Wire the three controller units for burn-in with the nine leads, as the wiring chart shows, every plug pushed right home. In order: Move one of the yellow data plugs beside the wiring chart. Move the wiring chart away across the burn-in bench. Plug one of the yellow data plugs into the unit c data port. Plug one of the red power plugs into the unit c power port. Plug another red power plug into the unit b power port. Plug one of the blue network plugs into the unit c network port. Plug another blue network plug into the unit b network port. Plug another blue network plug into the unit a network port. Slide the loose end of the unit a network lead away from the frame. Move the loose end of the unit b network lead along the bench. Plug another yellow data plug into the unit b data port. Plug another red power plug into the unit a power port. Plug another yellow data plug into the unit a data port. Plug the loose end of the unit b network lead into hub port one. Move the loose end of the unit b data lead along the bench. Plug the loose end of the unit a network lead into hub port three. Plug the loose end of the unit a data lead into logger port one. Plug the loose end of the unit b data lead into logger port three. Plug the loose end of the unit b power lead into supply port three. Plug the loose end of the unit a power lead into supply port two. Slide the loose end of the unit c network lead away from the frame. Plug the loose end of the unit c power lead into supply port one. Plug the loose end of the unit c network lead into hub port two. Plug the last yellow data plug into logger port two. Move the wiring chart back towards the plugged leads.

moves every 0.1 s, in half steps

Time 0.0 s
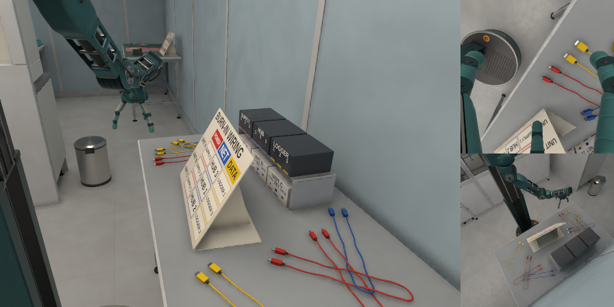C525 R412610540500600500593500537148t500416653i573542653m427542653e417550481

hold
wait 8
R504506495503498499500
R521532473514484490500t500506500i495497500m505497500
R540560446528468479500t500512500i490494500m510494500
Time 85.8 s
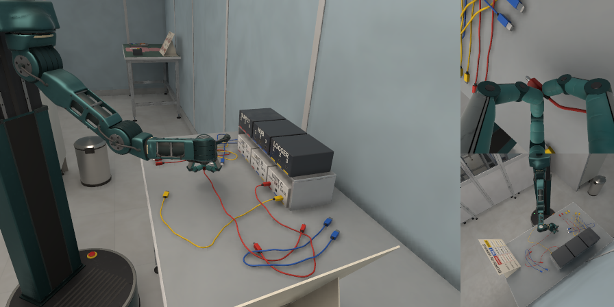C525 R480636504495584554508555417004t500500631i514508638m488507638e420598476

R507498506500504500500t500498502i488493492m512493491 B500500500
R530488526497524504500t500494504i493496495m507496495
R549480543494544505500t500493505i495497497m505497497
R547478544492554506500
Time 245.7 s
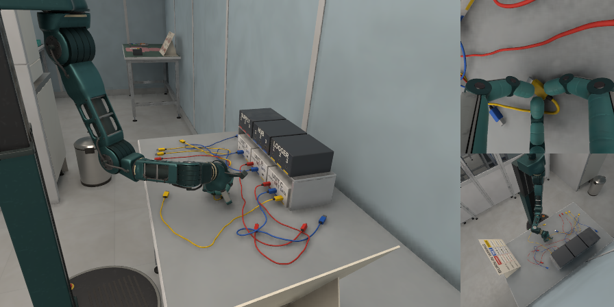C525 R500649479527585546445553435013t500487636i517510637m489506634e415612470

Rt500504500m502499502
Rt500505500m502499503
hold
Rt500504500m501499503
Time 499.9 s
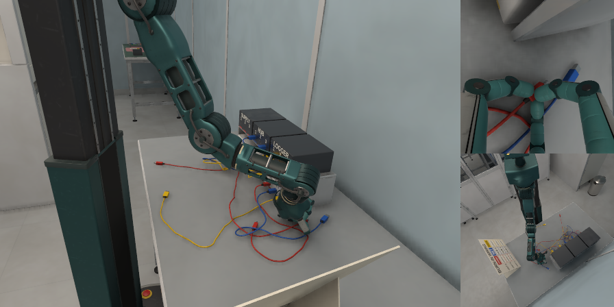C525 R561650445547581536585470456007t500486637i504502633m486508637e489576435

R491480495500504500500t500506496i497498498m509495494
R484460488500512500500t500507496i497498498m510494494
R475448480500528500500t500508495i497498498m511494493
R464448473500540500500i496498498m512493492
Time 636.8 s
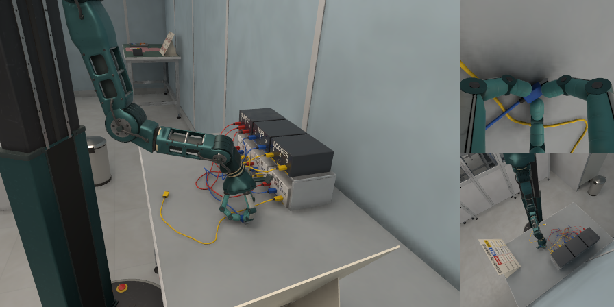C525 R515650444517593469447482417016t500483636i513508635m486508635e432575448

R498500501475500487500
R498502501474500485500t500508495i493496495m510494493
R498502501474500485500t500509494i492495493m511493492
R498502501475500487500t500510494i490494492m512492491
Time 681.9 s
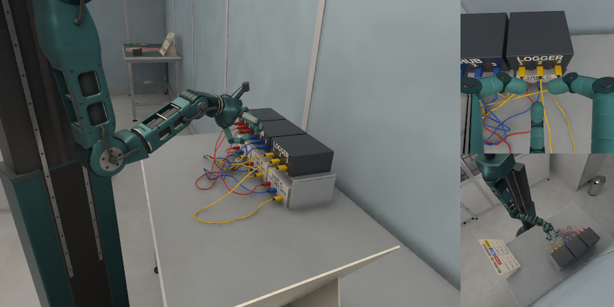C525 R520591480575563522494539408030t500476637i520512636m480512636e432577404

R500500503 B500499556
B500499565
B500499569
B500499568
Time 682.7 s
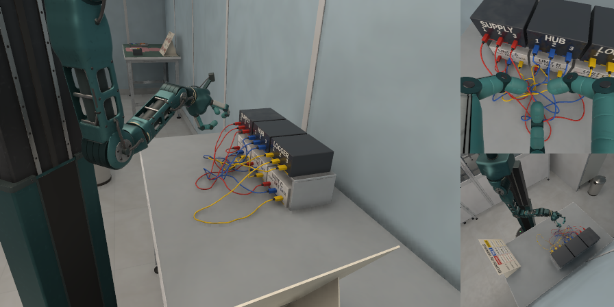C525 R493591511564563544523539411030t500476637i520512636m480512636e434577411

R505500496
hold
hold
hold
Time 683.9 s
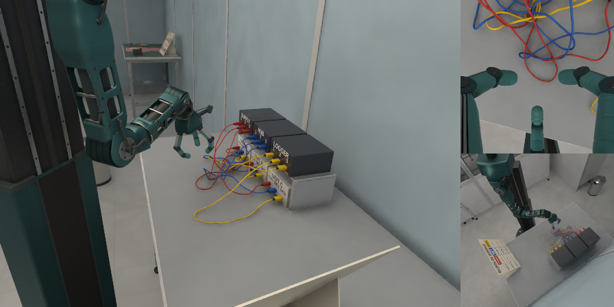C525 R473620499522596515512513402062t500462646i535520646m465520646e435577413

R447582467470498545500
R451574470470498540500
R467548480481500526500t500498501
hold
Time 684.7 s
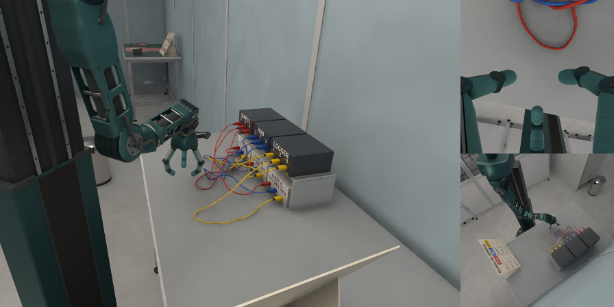C525 R462635492494600496511497401063t500460647i535520646m465520646e438576418

R500526500
R502550499
R502558499
R504552500
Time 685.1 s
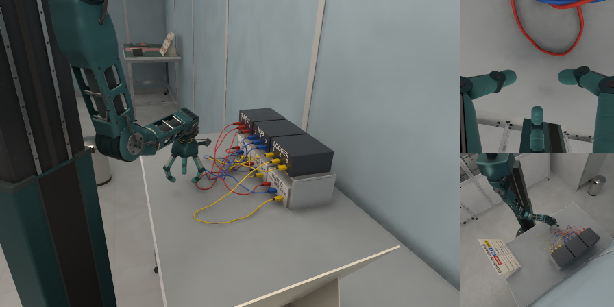C525 R463643492494600496511496401063t500460647i535520646m465520646e438576419

R507540501
R512528503
R521514508
R532504512
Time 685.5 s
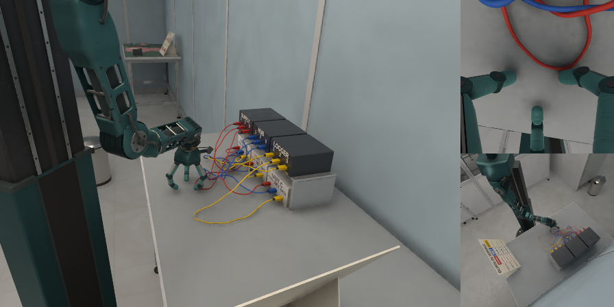C525 R465649493494600496511497401063t500461646i534520646m465520646e440575422

R542502516499498498500
R548502518
R550502519500496500500
R550500519
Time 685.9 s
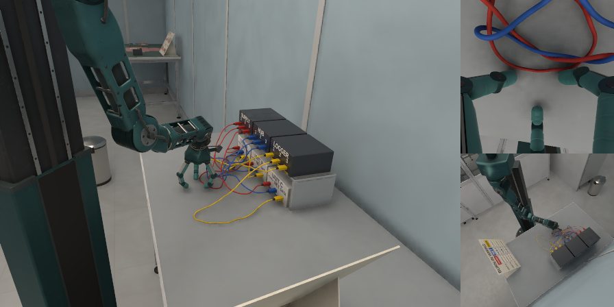C525 R474649496494600496513497401062t500461646i534520646m465520646e446573428

R550500519500498500500
R549500521499496498500
R549500521499496498500
R547500520
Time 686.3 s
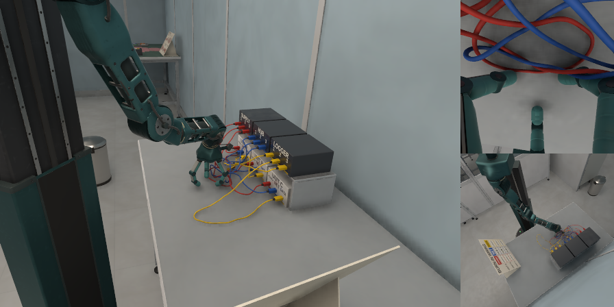C525 R484649501495600496515496401062t500461646i534520646m465520646e453568436

R529494511500498500500t500498500
R507484501
R482470490500500500500t500499500
R469458481500502500500t500501500
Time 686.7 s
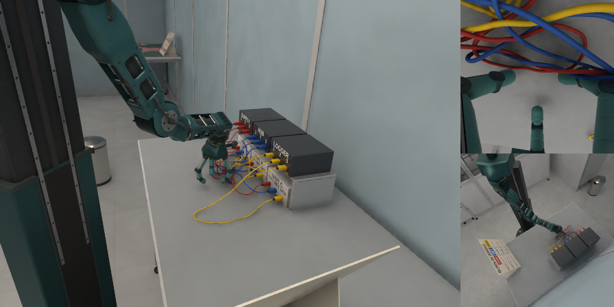C525 R487646501495600496516496401064t500459646i534520646m465520646e455568436

R462450469500506500500
R463446458500508500500
R465442443500510500500
R467440429498514501500
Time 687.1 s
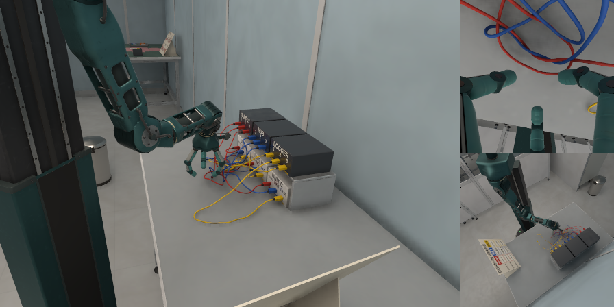C525 R480635493495600497511497401063t500460646i534520646m465520646e445574424

R477454416498518501500
R487472409498520501500
R499496402498522501500
R507512396498526501500
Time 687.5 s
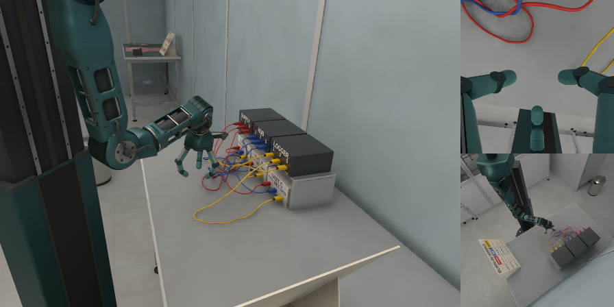C525 R477628475495600497497497400063t500460646i534520646m465520646e435577410

R510520392498528501500
R509518401498524501500
R506512438498514501500
R503506477
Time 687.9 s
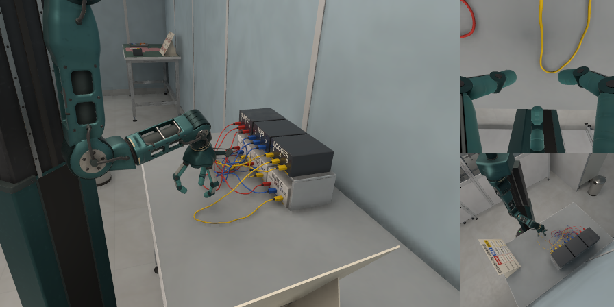C525 R478631456493600498481497402063t500460646i534520646m465520646e425577401

R501502497
hold
R503502497499500498500
R506516471497502497500
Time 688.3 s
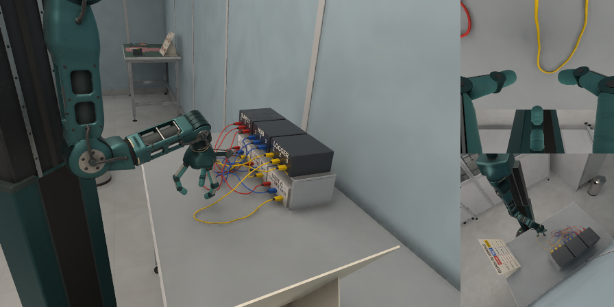C525 R479632455494600498481496402063t500460646i534520646m465520646e425577401

R509534443495502494500
R509544430494500492500
R509546434492500493500
R507548453
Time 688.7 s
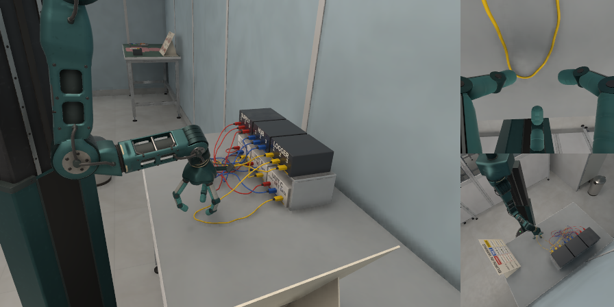C525 R481640442498600494480493402063t500460646i534520646m465520646e420576400

R504548474
R504540485
R505530487
R511516475499504498500
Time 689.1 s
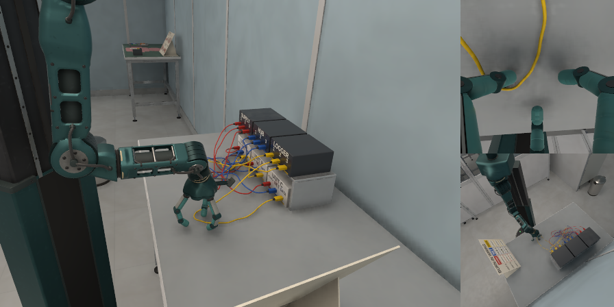C525 R482648438498600493479492402063t500460646i534520646m465520646e419576400

R516506462500508500500
R521502451500512500500
R528502445500514500500
R536502444499518498500
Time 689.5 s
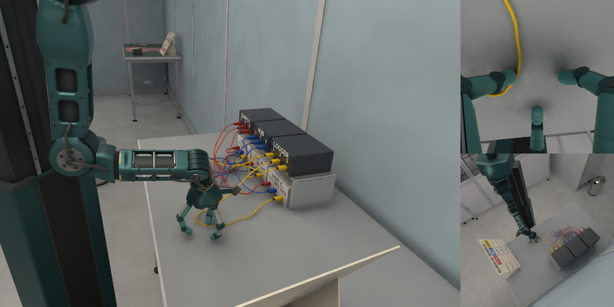C525 R486649429498600494472493404063t500460646i534520646m465520646e419576403

R540502444497520499500
R546500448498520501500
R554500451498520501500
R560500457497522499500
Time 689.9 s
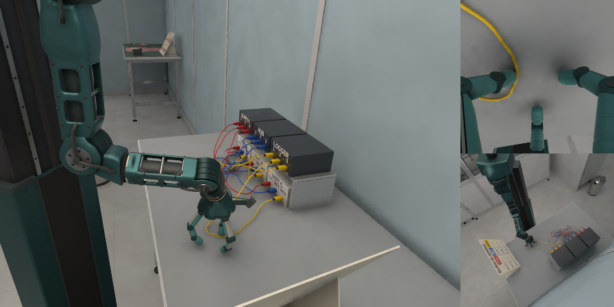C525 R495649418497600494459494409063t500460646i534520646m465520646e425577405

R562500463497522499500
R563502469498522501500
R567502474500522500500
R569500477500522500500
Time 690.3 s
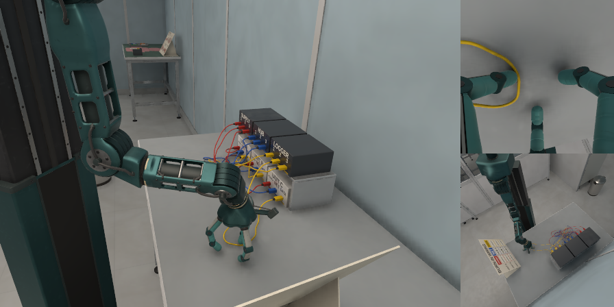C525 R508649411496600494445493417062t500462646i534520646m465520646e437577405

R570500481499522498500
R570500490497522499500
R571500496498522501500t500499501
R572500502500522500500t500498501
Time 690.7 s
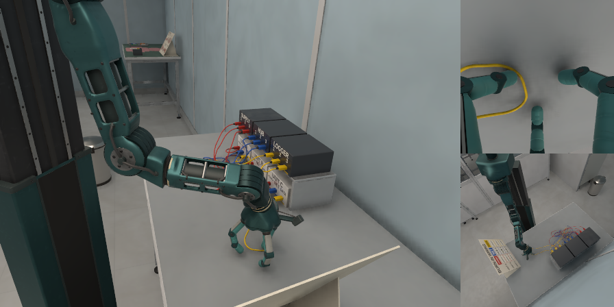C525 R523649409495600494432493427062t500462646i534520646m465520646e450575404

R569500506499522498500
R562502511499522498500t500497501
R558500515500520500500
R554500517500518500500
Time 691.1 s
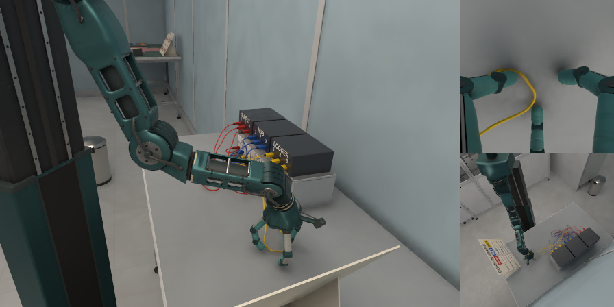C525 R536649411494600495422493438062t500462646i534520646m465520646e463571404

R552500518499518498500
R540496519499514498500t500497501
R524488520500510500500
R508474516t500500499
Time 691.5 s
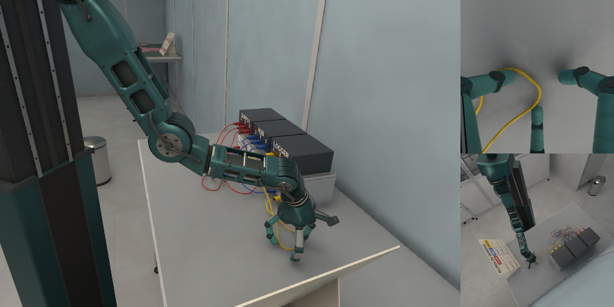C525 R545648415494600496416493446064t500459647i534520646m465520646e471567406

R494458511t500502499
R480446500499498498500
R473436490500496500500
R460428476500492500500
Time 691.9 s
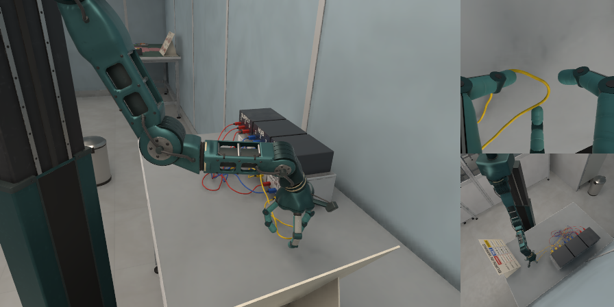C525 R542637415495600495416493446063t500460646i534520646m465520646e464570406

R452422467500490500500
R448420463501488502500
R450424463499488503500
R467452476
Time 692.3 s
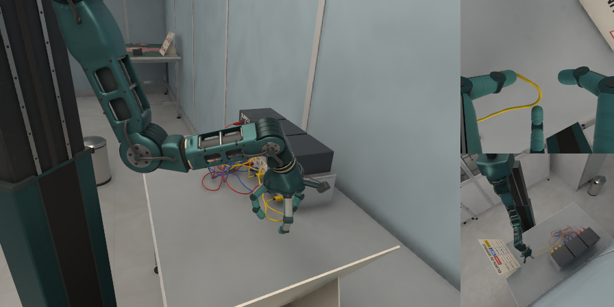C525 R532621408496600495421494439063t500460646i534520646m465520646e455574404

R487482491
hold
hold
hold
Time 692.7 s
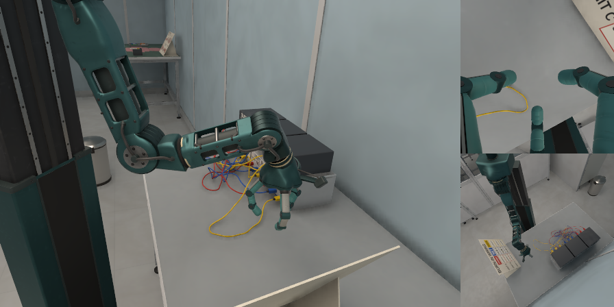C525 R530619407495600495421493439063t500460646i534520646m465520646e455574404

hold
hold
R503494501502500499500i499500499m501499499
R522460510511502499500t500504494i496498494m504497494
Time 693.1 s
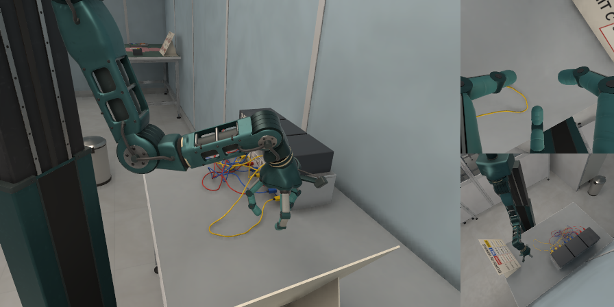C525 R530618407495600495421493439063t500460646i534520646m465520646e455574404

R544422519519504498500t500506498i495497499m505497499
R557400524525506497500t500512496i485492495m515491495
R556398525526506499500t500500499i499500498m501500498
R553396524526506499500t500503499i495497497m505497497
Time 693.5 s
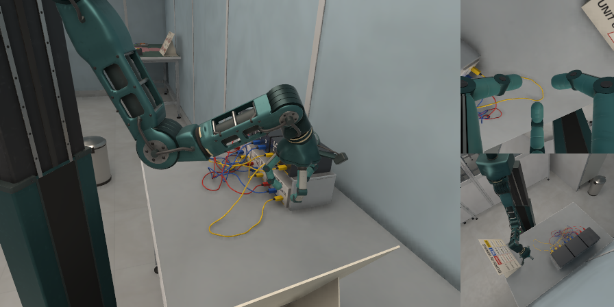C525 R541600412497599511419504441041t500470642i524514642m476514642e468569402

R553396524525504497500t500509497i488493492m512493492
R553398524527504496500t500498498i504502499m496502499
R553398524527506496500t500501497i498499497m502499497
R552398522525506497500t500493498i510506501m490506501
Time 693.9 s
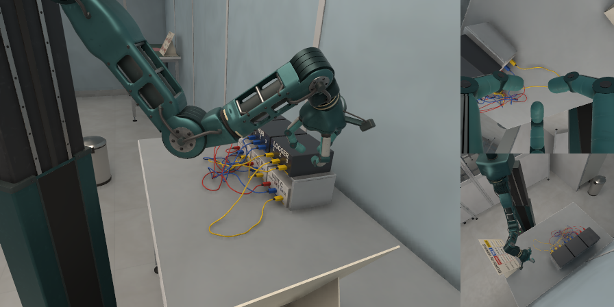C525 R552578418499596530417516446040t500470640i523514638m476514639e482560399

R553398524525506497500t500495501i507504502m493504502
R551400525527506496500
R548406524524504495500
R531438514516502497500
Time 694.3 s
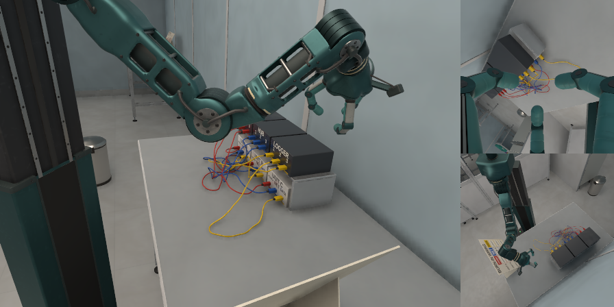C525 R562557424503589546416527453053t500465641i530517640m470517640e493550396

hold
hold
hold
hold
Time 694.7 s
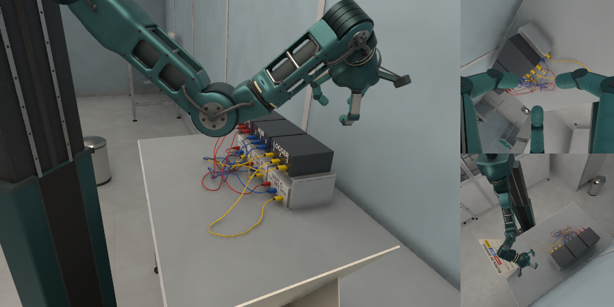C525 R564554424503587549416529454053t500465641i530517640m470517640e495548396

B499500500
B491500500
B476500500
B460500500
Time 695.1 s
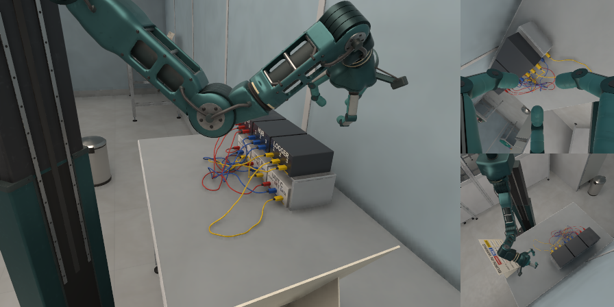C525 R562555425503587549416528454053t500465641i530517640m470517640e491548397

B450500500
B445500500
B448500499
B458500499
